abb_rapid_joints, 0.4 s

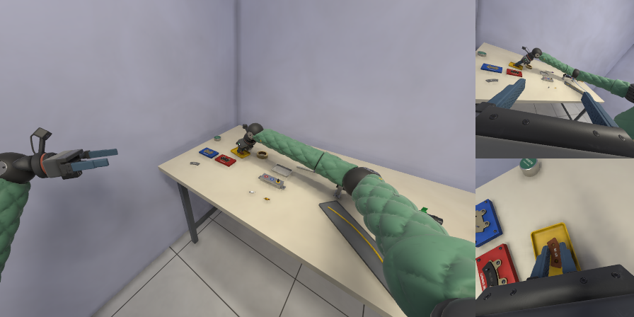R joints 65 40 -63 80 -120 61 15, 1025 -265 823, 55 21 -81, 36 -93 0, 20. L joints 24 38 2 119 -66 71 -23, 664 250 1076, 16 -98 -7, -95 -18 25, 110. Torso joints 574. Camera 149 -21 1353, 81 -21 -55, -25 -97 0
T_ROB_R: MoveAbsJ [65.1,39.9,-62.9,80.3,-119.9,61.1,15.3], vmax, fine, tool0;
T_ROB_R: g_MoveTo 20.2;
T_ROB_L: MoveAbsJ [24.3,37.7,1.6,119.5,-65.9,70.7,-23.0], vmax, fine, tool0;
T_ROB_L: g_MoveTo 110.0;
Set_torso [573.6];

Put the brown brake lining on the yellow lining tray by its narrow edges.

T_ROB_R: g_MoveTo 33.2;
